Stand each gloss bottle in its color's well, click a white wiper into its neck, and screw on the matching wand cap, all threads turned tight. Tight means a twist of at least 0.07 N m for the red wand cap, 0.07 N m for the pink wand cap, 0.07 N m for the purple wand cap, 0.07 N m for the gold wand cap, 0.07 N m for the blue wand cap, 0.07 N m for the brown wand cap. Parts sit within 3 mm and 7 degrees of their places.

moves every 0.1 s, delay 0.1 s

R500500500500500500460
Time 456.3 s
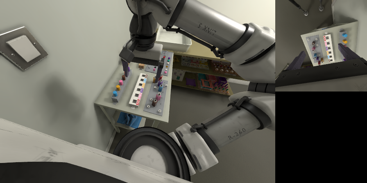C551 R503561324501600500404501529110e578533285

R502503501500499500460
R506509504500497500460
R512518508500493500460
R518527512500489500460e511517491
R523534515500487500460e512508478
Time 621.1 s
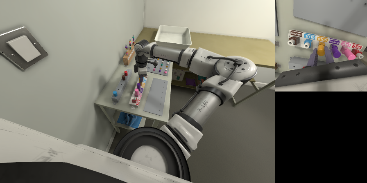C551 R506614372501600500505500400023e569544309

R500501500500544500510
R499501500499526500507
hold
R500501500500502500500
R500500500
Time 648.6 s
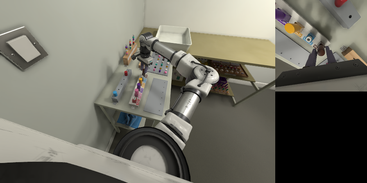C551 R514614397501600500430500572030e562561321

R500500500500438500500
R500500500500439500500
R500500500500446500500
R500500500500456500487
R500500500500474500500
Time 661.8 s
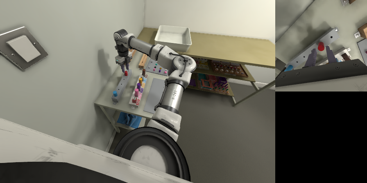C551 R479609394501600500566499575032e545557333

R500516500
R500516500
R500511500
R500506500
hold
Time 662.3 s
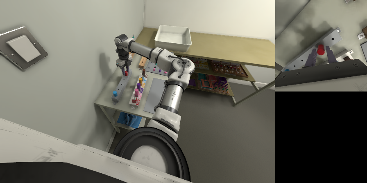C551 R479615394501600500567499575032e545560334

R500501500
R500500500500499500487
hold
hold
hold
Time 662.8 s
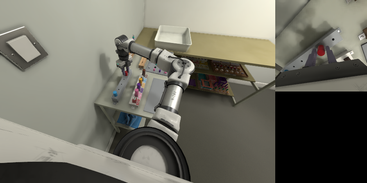C551 R479616394501600500566499575025e545561334

hold
hold
R500494500500493500500
R500487500500483500500
R500477500500468500500
R500470500500456500500
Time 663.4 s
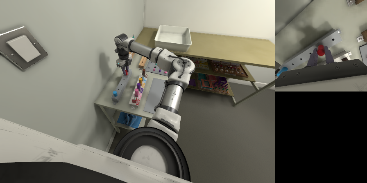C551 R479614394501600500557499582023e545560334

R501463496500448500500
R503460489500445500500
R507470476500444500500
R511484465500444500500e524490484
R513495458499444500500e529493480
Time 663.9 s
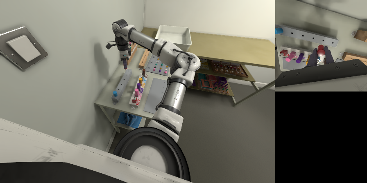C551 R480596390501600501472499596023e547553331

R513498456499444500500
R513499456499443500500e528496478
R513500456499443500500e527495477
R514500455499444500500e525498477
R513500455499444500500e524497476
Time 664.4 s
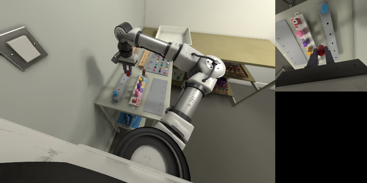C551 R486595367500600501404500528023e561550320

R513500455499444500500e523502477
R513499456500444500500e521511480
R513501459500446500500
R511502464499450499500
R508506473499462499500
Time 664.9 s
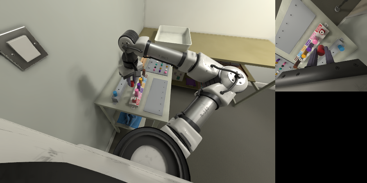C551 R492594345500600501424501435023e573554308

R506510481499475500500
R504512490499488500500
R501510496
R499506500500500500500
hold
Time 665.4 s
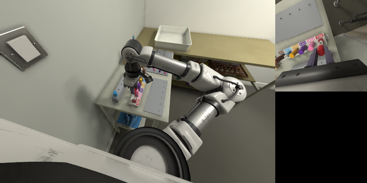C551 R495599336501600500456500410023e576562306

hold
hold
R500504500
R500508500
R500512500
R501515500
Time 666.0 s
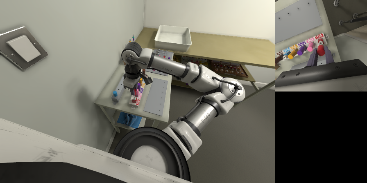C551 R494601336501600500456500410023e576563306

R501517500
R500518500
R499518500
R500517500
R501514500
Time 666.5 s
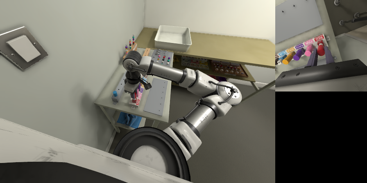C551 R494609336501600500456500410023e577568305

R500510500
R500506500
hold
hold
R500505500500516500500
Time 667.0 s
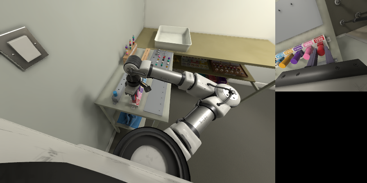C551 R495613336500600500456500410023e578570305

R500505500500533500500
R500504500500549500500
R500504500499558500500
R500504500499562500500
R500504500500563500500
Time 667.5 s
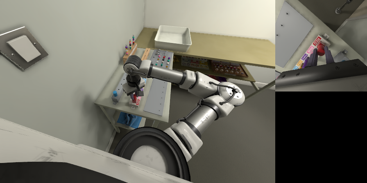C551 R495613336500600500412500453023e578566304

R500504500500563500500
R500504500500563500500
R500504500500564500500
R500504500500564500500
R500504500500563500500
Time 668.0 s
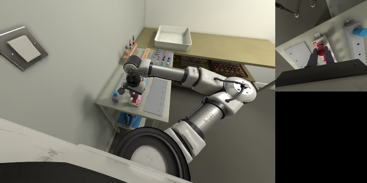C551 R495613336500600500418500558023e578558302

R500503500500563500500e499487497
R500503500500564500500
R500503500500564500500
R500503500500563500500
R500503500500563500500
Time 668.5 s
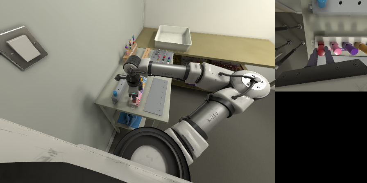C551 R495613336501600500516500599023e577549300

R500503500500564500500
R500502500500564500500e496482496
R500502500500563500500e500499500
R500502500500563500500e500501501
R500502500500563500500e501505502
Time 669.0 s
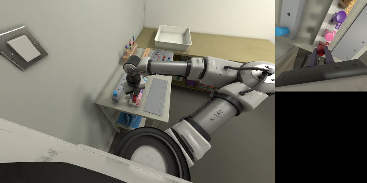C551 R495613336501600500596499529023e576542298

R500502500500564500500e500502501
R500502500500564500500e498497500
R500502500500563500500e500502501
R500501500500563500500
R500501500500562500500e497490498
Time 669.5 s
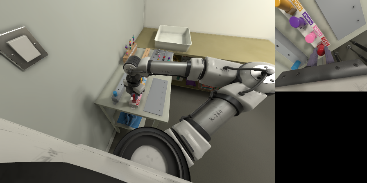C551 R495614336501600500568500427023e576542299

R500501500500555500500
R500501500500544500510
R500501500500526500507
hold
hold
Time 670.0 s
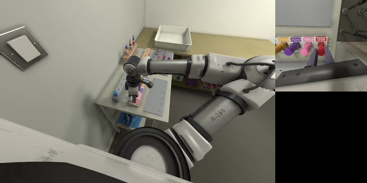C551 R495614336500600500490500400023e574536297

hold
hold
hold
hold
R500500500500484500500
R500500500500467500500
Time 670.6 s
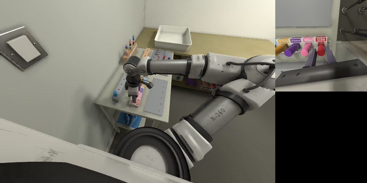C551 R495614335501600500491500400030e574536297

R500500500500451500500
R499500500500443500500e505522506
R500500500500438500500
R500500500500437500500
R500500500500437500500
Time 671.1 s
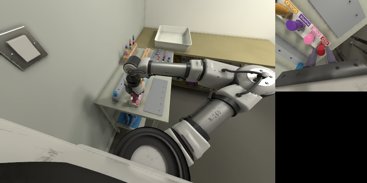C551 R495614335500600500575500434030e576545299

R500501500500438500500
R500501500500438500500
R500500500500437500500
R500500501501437500500e501518504
R500500500500437500500
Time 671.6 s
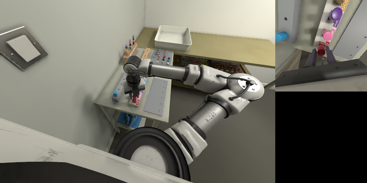C551 R495614335500600500592500538030e578554301

R500500500500437500500
R500500500500437500500
R500500500500438500500
R500501500500438500500
R500501500500437500500e500517503
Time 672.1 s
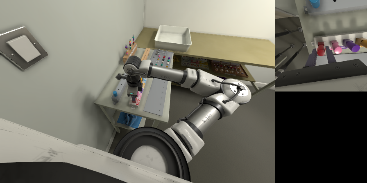C551 R495614336500600500507500600030e578562303

R500500500500437500500
R500500500500437500500
R500500500500438500500e500493499
R500500500500438500500
R500500500500437500500
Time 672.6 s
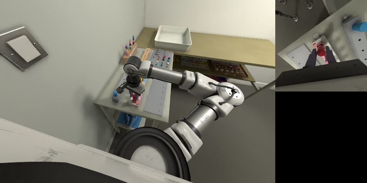C551 R495614336500600500413500550030e578567304

R500500500500437500500e500507501
R500500500500437500500e500492499
R500500500500437500500
R500500500500439500500
R500500500500446500500
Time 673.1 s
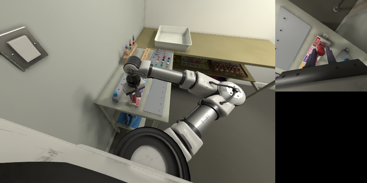C551 R495614336500600500417500444030e578566304

R500500500500457500487
R500500500500474500500
hold
hold
hold
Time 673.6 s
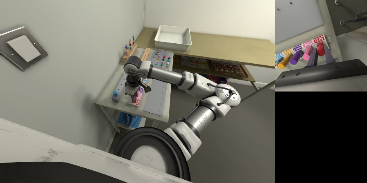C551 R495614336500600500456500410023e578570304

hold
R500500500500503500500
R500500500500516500500
R500500500500532500500
R500500500500548500500
R500500500500557500500
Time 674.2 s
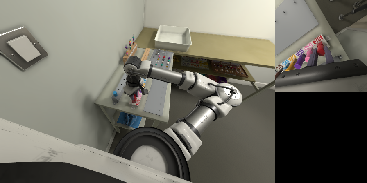C551 R494614336500600500431500428023e578568304

R500500500500561500500
R500500500500563500500
R500501500500563500500
R500501500500563500500
R500501500500563500500
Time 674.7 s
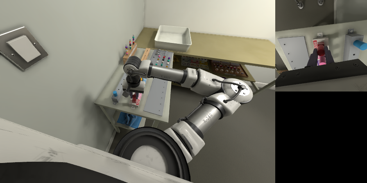C551 R495614336500600500404500528023e578561303

R500501500500563500500
R500501500500562500500
R500501500500562500500
R500501500500563500500
R500501500500563500500
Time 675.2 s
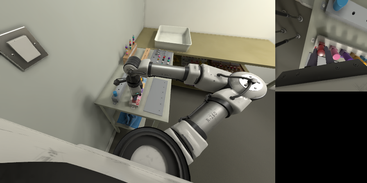C551 R495614336500600500483500599023e577552301

R500501500500563500500e498485496
R500501500500563500500
R500501500500563500500
R500501500500562500500e498492499
R500501500500562500500e500501501
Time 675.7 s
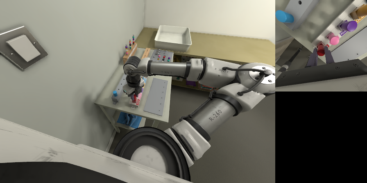C551 R495614335501600500581500558023e576543299

R500501500500563500500
R500501500500563500500e500500500
R500501500500563500500e500502500
R500501500500563500500e501504501
R500501500500563500500e501504501
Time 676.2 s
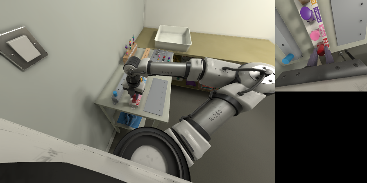C551 R495614335500600500588500453023e576542299

R500501500500562500500
R500501500500561500500e495487498
R500501500500554500500
R500501500500544500510
R500501500499526500507
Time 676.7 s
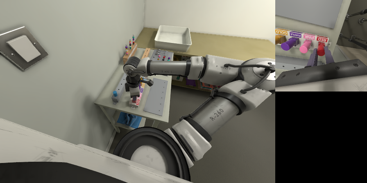C551 R495615335500600500504500400023e575539298

hold
R500501500500501500500
hold
hold
hold
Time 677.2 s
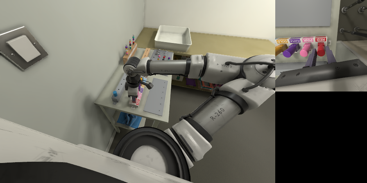C551 R495615335500600500489500401030e574536297

hold
R500500500500485500500
R500500500500468500500
R500500500500453500500
R500500500500445500500e506521505
R500500501500441500500
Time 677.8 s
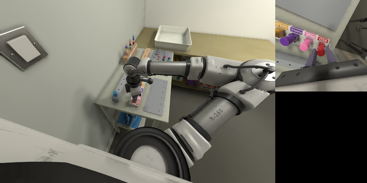C551 R495615335500600500537500407030e575540298

R500500501500440500500
R500500500500440500500
R500500500500440500500
R500500500500439500500
R500500500501439500500
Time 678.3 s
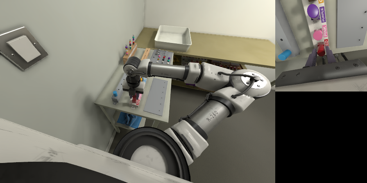C551 R495615336501600500599499488030e577550300

R500501500500440500500e503518503
R500501500500440500500
R500500500500440500500
R500500500500440500500
R500500500500440500500
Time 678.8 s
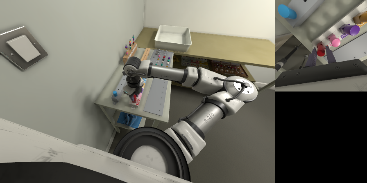C551 R495615336501600500558499581030e578558302

R500500500500440500500
R500500500500440500500
R500500500500441500500e501516502
R500500500500448500500
R500500500500458500488
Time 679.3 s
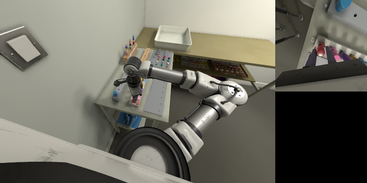C551 R495615336500600500458500591030e578565303

R500500500500475500500
hold
hold
R500500500500503500500
R500500500500516500494
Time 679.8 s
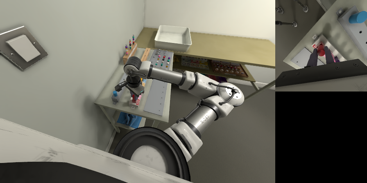C551 R494614336500600500433500574023e578567303

R500500500500531500500
R500501500500546500500
R500501500500555500500
R500501500500559500500e499490499
R500501500500560500500
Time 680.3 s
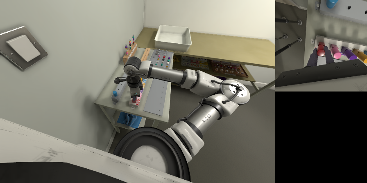C551 R495615336500600500497500600023e578563303

R500501500500560500500
R500501500500560500500
R500501500500560500500
R500501500500560500500e499488498
R500500500500560500500
